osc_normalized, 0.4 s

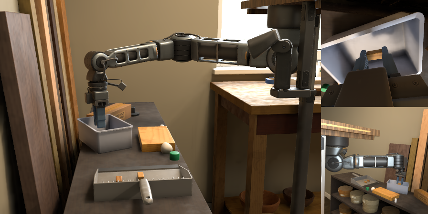R 953 -109 75, -1 1 -100, 28 -96 -1, 33. Camera 893 1190 422, -12 -97 -22, -99 12 0

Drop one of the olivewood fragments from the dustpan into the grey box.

[0.016, -0.036, -0.206, 0.006, -0.005, 0.015, -0.10]
